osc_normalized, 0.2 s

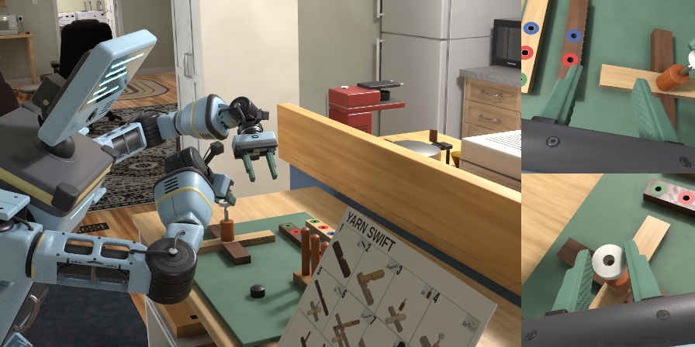R 452 224 140, 32 72 -62, 91 -41 -1, 31. L 541 342 166, 27 -71 -65, -94 -35 0, 48. Base. Camera 664 -1414 682, -7 96 -28, 100 6 -3

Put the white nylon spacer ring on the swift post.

[0.004, 0.019, -0.023, 0.000, 0.000, 0.000, 1.00, 0.000, 0.000, 0.000, 0.000, 0.000, 0.000, 0.12, 0.000, 0.000, 0.000]
